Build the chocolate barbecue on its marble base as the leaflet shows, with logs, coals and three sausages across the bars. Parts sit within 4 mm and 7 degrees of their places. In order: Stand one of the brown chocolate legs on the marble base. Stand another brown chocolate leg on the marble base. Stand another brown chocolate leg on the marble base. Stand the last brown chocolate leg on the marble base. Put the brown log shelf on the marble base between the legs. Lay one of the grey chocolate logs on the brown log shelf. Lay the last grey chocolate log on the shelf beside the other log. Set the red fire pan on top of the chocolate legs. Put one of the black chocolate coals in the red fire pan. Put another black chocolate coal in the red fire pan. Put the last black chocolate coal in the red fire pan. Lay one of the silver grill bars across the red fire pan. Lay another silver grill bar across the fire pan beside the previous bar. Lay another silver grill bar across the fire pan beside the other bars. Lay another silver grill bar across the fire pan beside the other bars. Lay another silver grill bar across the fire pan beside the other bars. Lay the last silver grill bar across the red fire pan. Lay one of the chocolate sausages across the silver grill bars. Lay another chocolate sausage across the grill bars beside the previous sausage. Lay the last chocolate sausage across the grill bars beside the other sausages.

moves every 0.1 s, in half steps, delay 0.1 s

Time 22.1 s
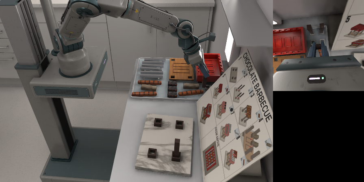C539 R561662468549587493487500401015e453575461

R422482418500504500500
R429482410500504500500
R436482406500504500500
R447480401500504500500
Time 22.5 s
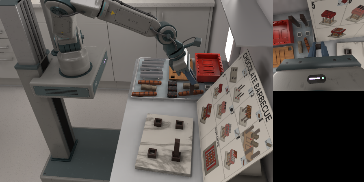C539 R545658451549587492484500401015e436572456

R458480396500504500500
R465486393
R469494399500504500500
R474504424
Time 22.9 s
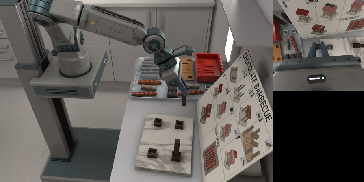C539 R535654430549587491482500402015e424576448

R482512453
R492510479
hold
R498500501
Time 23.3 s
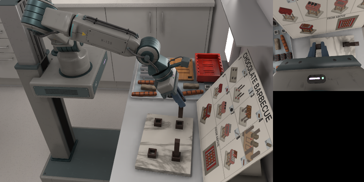C539 R532656418549587491481500402015e421581444

hold
R500502500
R500514500
R501530502
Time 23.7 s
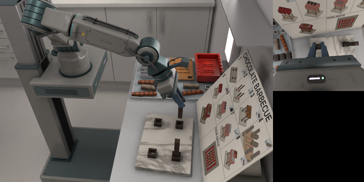C539 R531656418548587490480500402015e420581444

R501536502
R501534502
R499532502
R499528502
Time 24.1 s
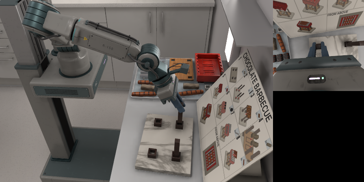C539 R531662419549587490480500402015e422583443

R500526500
R500524500
R500514500
hold
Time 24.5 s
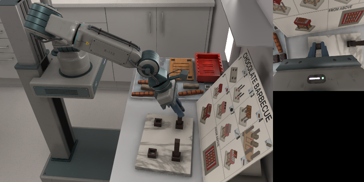C539 R531668419548587490480500402015e423584442

hold
R500504500501500502516
hold
R500502500
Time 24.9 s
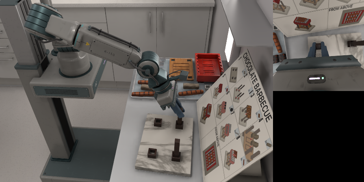C539 R531668419548587490480500402023e423584442

hold
R498496501
R492486502
R487468504
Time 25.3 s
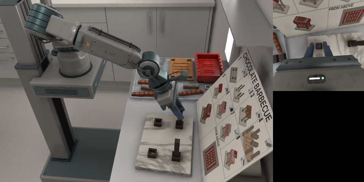C539 R531669419548587490480500402031e423584441

R490442515499500496500
R504426534500498494500
R524436562499498490500
R543460585499496488503
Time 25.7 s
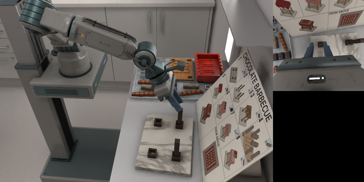C539 R530658422550586490481500402031e419579445

R559480597498496486500
R569490597498496486500
R577496588498496486500
R587496579498494486500
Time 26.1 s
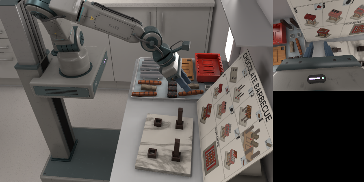C539 R541652440558581490483500401034e426571453

R593498571498496486500
R596502566499496488500
R591516563499496488500
R581530556499496488500
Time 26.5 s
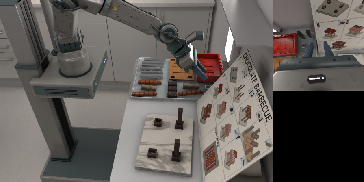C539 R560652455565575491486500401034e442569461

R555536540497498490500e565504540
R529532523498500494500e542506523
R510522505499500496500e520504511
Re508500506
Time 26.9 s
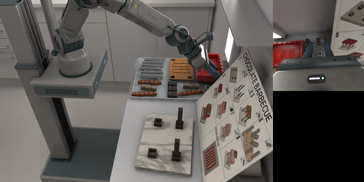C539 R572659464570571492488500401034e456570468

R500500500
hold
R499502498
R508512498e507514488
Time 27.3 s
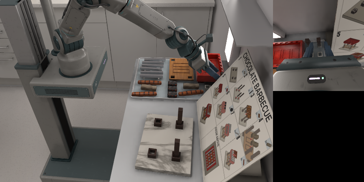C539 R572660464571570491488500401034e457570469

R516522498e513530473
R528538496e521550457
R536544496e527564449
R536538494e524564452
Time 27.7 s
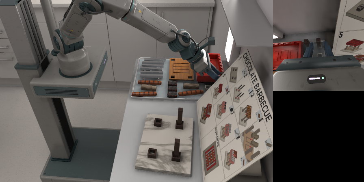C539 R575665464571570491488500401034e459576464

R527526494e517552464
R514514498e509530479
hold
hold
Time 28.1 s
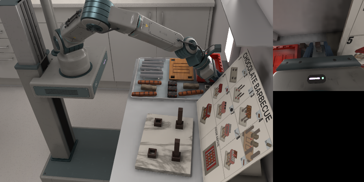C539 R581671463571570491488500401034e463586456

R498500501500500500466
R500500500
hold
hold
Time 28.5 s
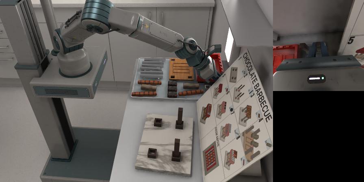C539 R581671463571570491488500401015e463587456

hold
hold
R500484500
R500464500
R497432497
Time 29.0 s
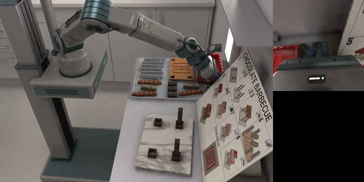C539 R581669463571570491488500401015e463586456

R494408493
R491392490500502500500
R489390491
R482390488
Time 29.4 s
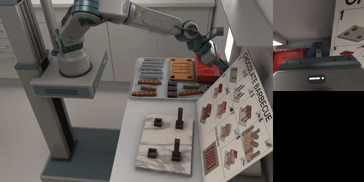C539 R580650461571570491487500401015e457580457

R472394481500502500500
R448414471
R427442463502502499500
R412478448502502499500
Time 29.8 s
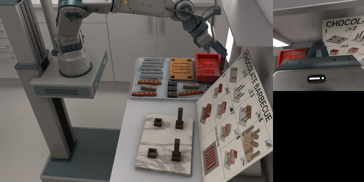C539 R572630457571570490486500401015e446575456

R410504439500504500500
R413520429
R418524424
R422524418
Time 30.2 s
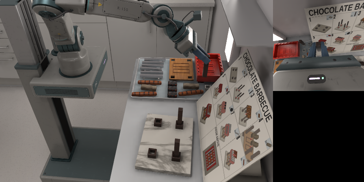C539 R552631442571570489484500401015e424573451

R426524415500502500500
R428524415
R428524415500502500500
R427524413
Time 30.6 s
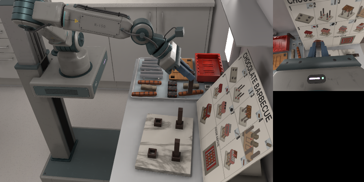C539 R538636427571570488483500401015e413578446

R429522412500502500500
R430524414500502500500
R430526414
R430530414500502500500e445560476
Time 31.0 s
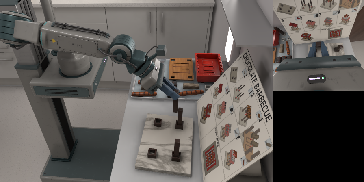C539 R523641409571570488482500402015e399588440

R431534418500504500500e450562479
R434542423e456558484
R440546430
R457542450
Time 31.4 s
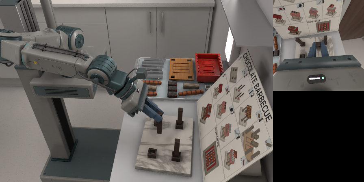C539 R509648393570570487481500402015e388600436

R473534470
R488520489
hold
hold
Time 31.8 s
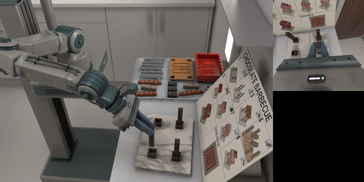C539 R504654387570570486481500402015e384607434

hold
R501514502
R500530500
R502538499
R502534499
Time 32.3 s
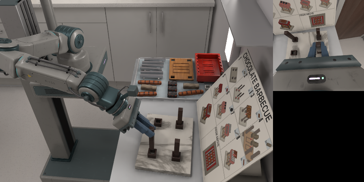C539 R504657388570570486481500402015e384608434

R501530502
R499528502
R500526500
R501526502e506500498
